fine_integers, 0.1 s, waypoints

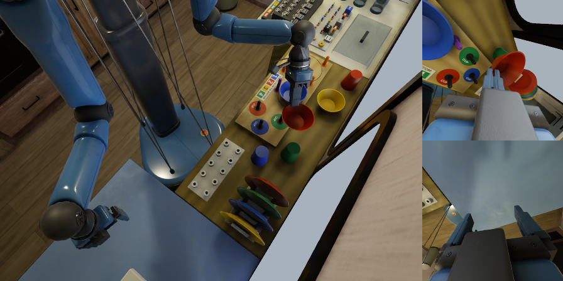R 399 -432 943, 0 0 -100, 0 -100 0, 94. L 467 280 928, 43 -30 -85, 70 -48 52, 3. Base. Camera 644 -232 1671, -32 24 -91, 66 75 -3
39899,-43168,94306,-31408,3,6,9400,46720,27990,92760,23323,12248,3435,325,0,0,0

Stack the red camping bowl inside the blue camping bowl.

39852,-43144,94257,-31415,2,5,9400,42412,33820,93588,23510,11959,3351,9,32,-30,-8
